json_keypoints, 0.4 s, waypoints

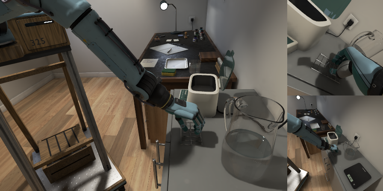R 799 427 34, 14 15 -98, 69 70 21, 20, tips 15 29 125, 21 64 125, 4 64 125, -12 64 122, -28 67 109. Camera 1120 49 459, -74 45 -50, 56 82 -10
{"arm": {"points": [782.1, 409.4, 151.1, 785.6, 413.0, 29.6, 813.0, 441.0, 37.8], "thumb": [14.8, 29.1, 124.8], "index": [21.0, 64.0, 125.5], "middle": [4.0, 64.4, 125.3], "ring": [-12.5, 64.5, 121.8], "little": [-27.9, 66.9, 109.0]}}

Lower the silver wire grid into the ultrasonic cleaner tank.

{"arm": {"points": [781.8, 409.8, 150.7, 788.8, 416.9, 30.2, 809.5, 438.0, 36.4], "thumb": [14.8, 35.1, 124.8], "index": [21.0, 59.0, 125.5], "middle": [4.1, 59.3, 125.3], "ring": [-12.5, 59.5, 121.8], "little": [-27.9, 61.9, 109.0]}}
